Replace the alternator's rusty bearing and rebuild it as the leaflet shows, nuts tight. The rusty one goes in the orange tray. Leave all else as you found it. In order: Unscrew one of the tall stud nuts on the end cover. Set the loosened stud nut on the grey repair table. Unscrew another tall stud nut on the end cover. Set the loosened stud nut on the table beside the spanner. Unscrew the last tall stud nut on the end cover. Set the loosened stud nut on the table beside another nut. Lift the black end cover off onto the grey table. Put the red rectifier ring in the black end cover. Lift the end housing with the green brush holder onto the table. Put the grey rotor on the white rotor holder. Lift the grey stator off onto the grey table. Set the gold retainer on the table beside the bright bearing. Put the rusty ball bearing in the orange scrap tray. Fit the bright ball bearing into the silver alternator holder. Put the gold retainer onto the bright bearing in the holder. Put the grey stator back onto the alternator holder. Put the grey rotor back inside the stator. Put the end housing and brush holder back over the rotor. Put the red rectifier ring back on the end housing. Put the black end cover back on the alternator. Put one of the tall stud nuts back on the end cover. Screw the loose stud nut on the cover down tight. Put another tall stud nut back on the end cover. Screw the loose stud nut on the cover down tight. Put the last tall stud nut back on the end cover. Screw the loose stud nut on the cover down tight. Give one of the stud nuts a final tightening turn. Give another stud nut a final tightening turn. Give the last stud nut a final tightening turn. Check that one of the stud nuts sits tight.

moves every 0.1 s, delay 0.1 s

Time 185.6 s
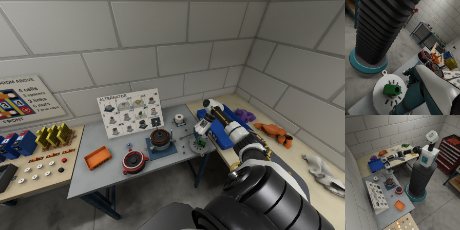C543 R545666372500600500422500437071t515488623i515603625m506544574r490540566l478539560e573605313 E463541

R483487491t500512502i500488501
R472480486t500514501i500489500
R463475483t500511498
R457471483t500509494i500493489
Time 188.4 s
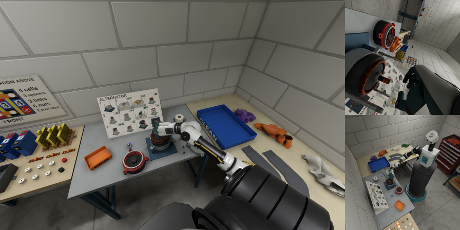C543 R478640376454531583413500451012t517527606i517566607m506543574r490540566l479539560e572625287 E463541

R495515502509501505500
R498508500
R499502499502500501500
hold
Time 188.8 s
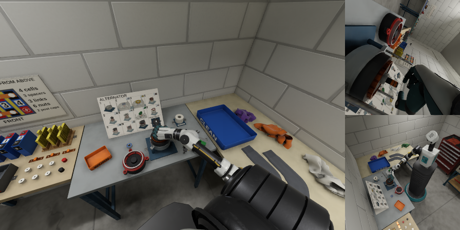C543 R477644377453521586412499452012t517527606i517566607m506543574r490540566l479539560e570627285 E463541

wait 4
R498499500
hold
hold
R498498499
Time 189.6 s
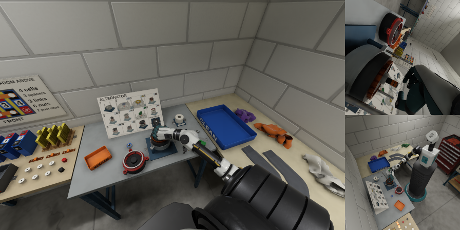C543 R477645377453521586412499452012t517527606i517566607m506543574r490540566l479539560e570627285 E463541

hold
hold
R500504499500500499500
R502510499
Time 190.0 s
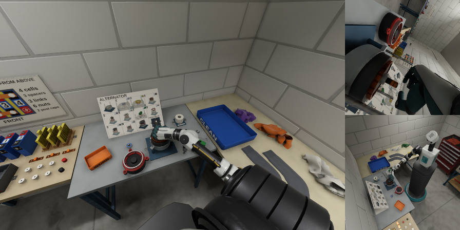C543 R477644377453521586412499452012t517527606i517566607m506543574r490540566l479539560e569627285 E463541

R502516499500501499500
R501518499
R499516499
R499511499
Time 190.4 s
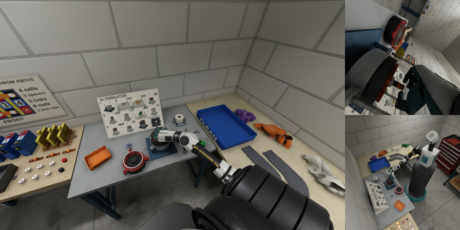C543 R478651377454522586412500453012t517527606i517566607m506543574r490540566l479539560e568629284 E463541

R499505499
hold
hold
Rt500505500i500496501
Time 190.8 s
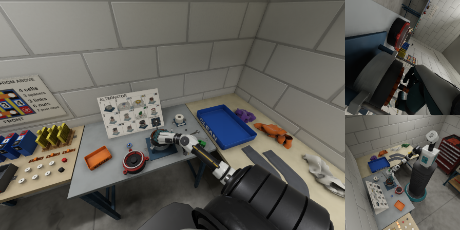C543 R478654377454522586412500453012t517527606i517566607m506543574r490540566l479539560e568629283 E463541

hold
Ri500495500
Ri501495500
Rt500501500i501495500
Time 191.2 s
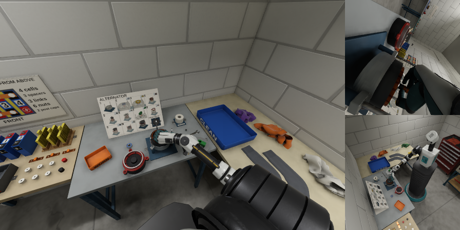C543 R478654377454522586412500453005t517532606i518561608m506543574r490540566l479539560e568629283 E463541

Rt500502500i500495500
Rt500503500i500497500
Rt501503498i501495497m500500499l500500499
Rt502514492i503485490m500500497r500500497l500500498
Rt503523484i505477482l501500497
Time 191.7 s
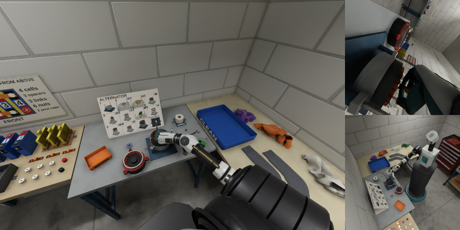C543 R478654377454522586412500453002t518534606i519558608m506543573r490540566l479539559e568629283 E463541

Rt504526482i506475480m500500497r500500497
Rt503527481i505474480m500500497r500500497l501501497
Rt504527480m500500497r500500497
Ri506474479m500500497r500500497l500500498
Rm500500497r500500497l500500498
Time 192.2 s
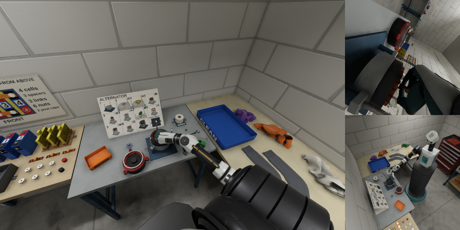C543 R478654377454522586412500453001t517535607i519558608m506543569r490540561l479540555e568629283 E463541

hold
R499498499m500500497r500501497l500501498
R499496499
R499494499
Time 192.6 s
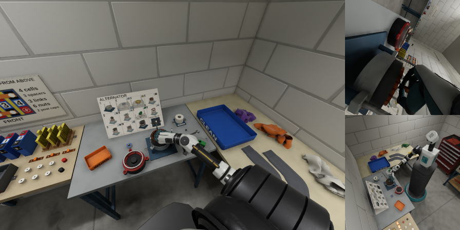C543 R478654377454522586412501453001t517535607i519558608m506543565r490541557l479541552e568629283 E463541

R499492499m500501498r500501499l500501499
R498489499
R498485499
R498478498m500501499r499501499
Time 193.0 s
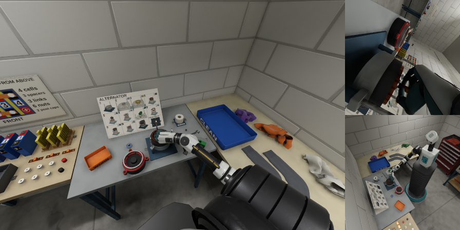C543 R478653376454523586412501453001t520535606i519558608m506544563r490542557l478541552e568629283 E463541

R498470498
R498463498
R499456498500501500500
R503455504500504500500
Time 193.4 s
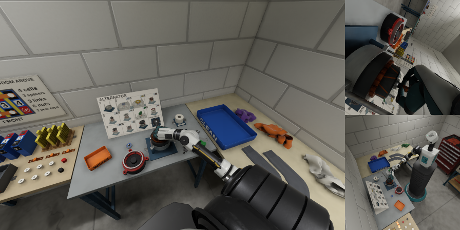C543 R478641376455522586412501453001t521535606i519558608m506545562r490542556l478542551e571626284 E463541

R508458513501507500500
R514467524502509499500
R519476532502510499500
R522487536501512499500
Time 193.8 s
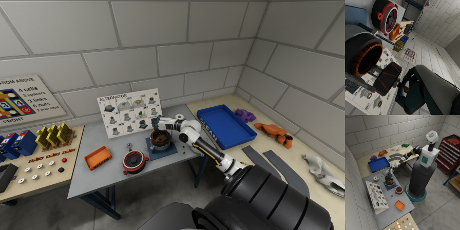C543 R483629386465521591407502463001t522536606i518558608m506545562r490542556l478542551e573623290 E463541

R522494536501513499500
R521498535502514498500
R521501535502515498500
R521503536502515498500
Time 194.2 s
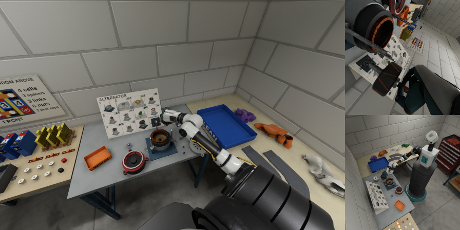C543 R493630402483520596402505482001t522536606i518558608m506545562r490542556l478542551e567624293 E463541

R521505535501514498500
R521506535501514498500
R521507536501514498500
R521508535501513498500
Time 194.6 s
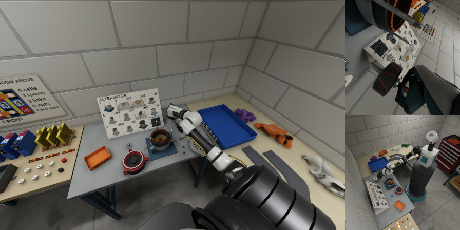C543 R502634417502519598400507501001t522536606i518558608m506545562r490542556l478542551e558626297 E463541

R520508534501512498500
R519508531501510498500
R517506527501508498500
R514504521500506499500
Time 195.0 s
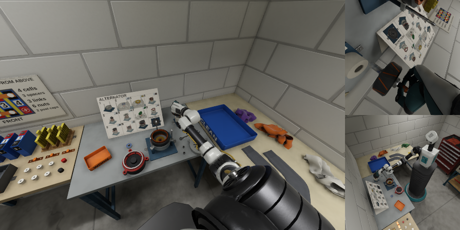C543 R511640431516517597402510515001t522536606i518558608m506545562r490542556l478542551e549624304 E463541

R509501514500504499500
R505498507
R502495501
R500493498500501500500
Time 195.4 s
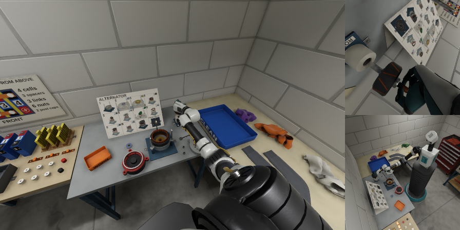C543 R514642436520517596402511518001t522536606i518558608m506545562r490542556l478542551e546623307 E463541

hold
R499494497
hold
R499496496
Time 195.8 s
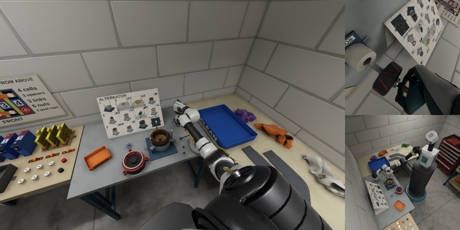C543 R514642436521517596402511519001t522536606i518558608m506545562r490542556l478542551e546623307 E463541

R498497495500499500500
R497499495500499499500
R498499496
R499500496
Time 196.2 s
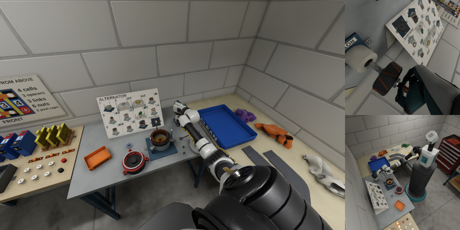C543 R513644435520517597402511518001t522536606i518558608m506545562r490542556l478542551e545623307 E463541

R499500496
R499500497
R499499497
R499499497
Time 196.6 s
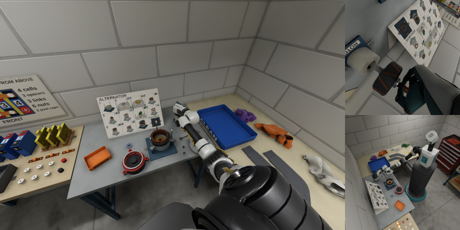C543 R513647435520517597402512518001t522536606i518558608m506545562r490542556l478542551e544623306 E463541

R499499496
R500500496
R500500497
R499500497
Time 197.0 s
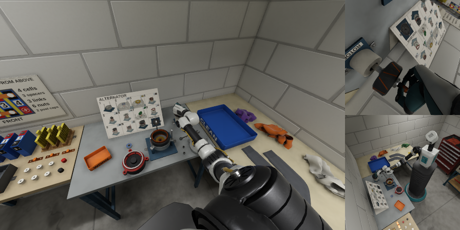C543 R513649435520517597402512518001t522536606i518558608m506545562r490542556l478542551e544624306 E463541

R499498497
R499499497
R500499497
R499499497
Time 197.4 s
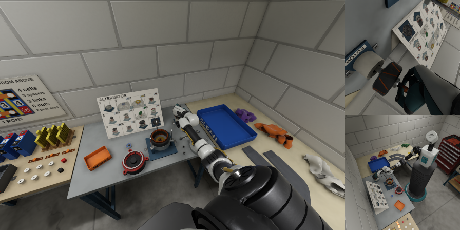C543 R513652435520517597402511518001t522536606i518558608m506545562r490542556l478542551e543624307 E463541

R499499497
R499500496
R500500497
R500499497
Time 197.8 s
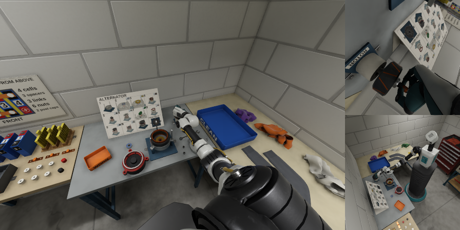C543 R513654435520517597402512518001t522536606i518558608m506545562r490542556l478542551e542624307 E463541

R500499497
R499499496
R499499496
R499501496
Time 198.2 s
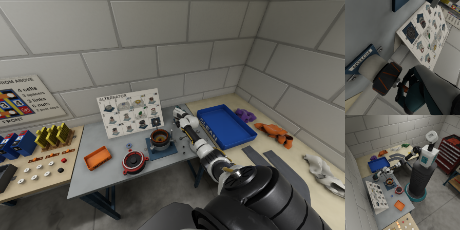C543 R513656435520516597402512518001t522536606i518558608m506545562r490542556l478542551e542623307 E463541

R499500497
hold
R500499496
hold
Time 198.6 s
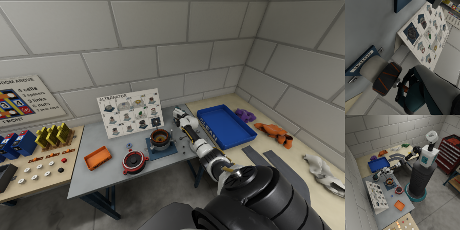C543 R513657436520516597402511518001t522536606i518558608m506545562r490542556l478542551e542623308 E463541

hold
hold
R499494497
hold
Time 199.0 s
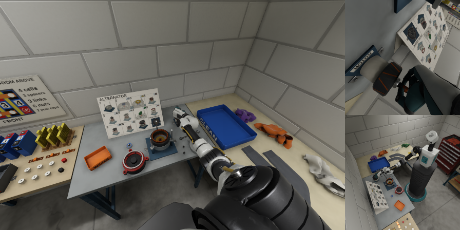C543 R513657436520517597402511518001t521536606i518558608m506545562r490542556l478542551e542623309 E463541

hold
hold
R499494496499500500500
hold
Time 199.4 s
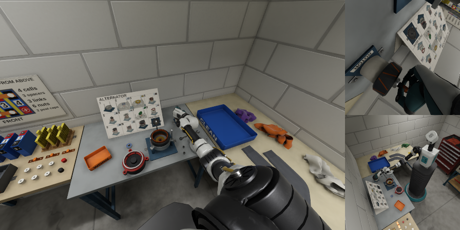C543 R513657436520517596402512518001t522536606i518558608m506545562r490542556l478542551e542623308 E463541

hold
hold
R499496497501500500500t500519488i505480486
Rt500506497i501493497
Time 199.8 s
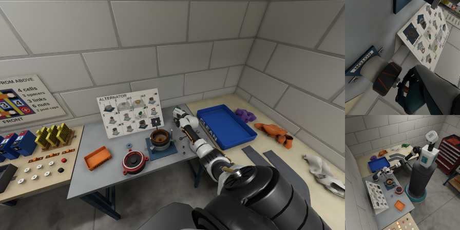C543 R513657436520517597402512518001t521536606i518558608m506545562r490542556l478542551e542623308 E463541

Rt500499500i500501500
Rt500497500i500503500
R500497497t499495501i499506500m500500501r500500501
Rt497491500i499509499m500499505r500498503l500498504
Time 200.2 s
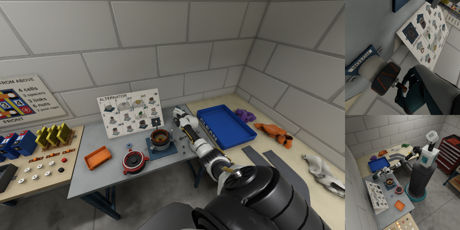C543 R513656436520516597402511518005t522532607i518561609m506545563r490542556l478542551e542623309 E463541

Rt496494500i499507499m500499506r500498506l500499503
Rt497497499i500503499m500500506r500499504l501497504
R500497498m500500506r500500503l501498503
R500494498i500499500m500499505r500500502l501499503
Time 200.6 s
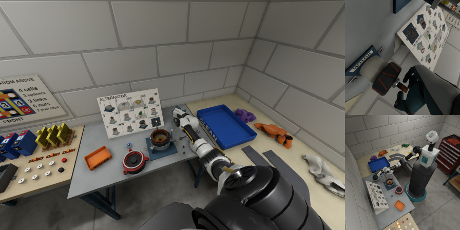C543 R513656436520517597402512518014t518527606i517567607m506544570r490540562l479538556e542623309 E463541

R499489498501500500500m500499504r500500502
R499481497r500500502l501500502
R500476497r500500502
R500477497t499501500r500500502l500500501
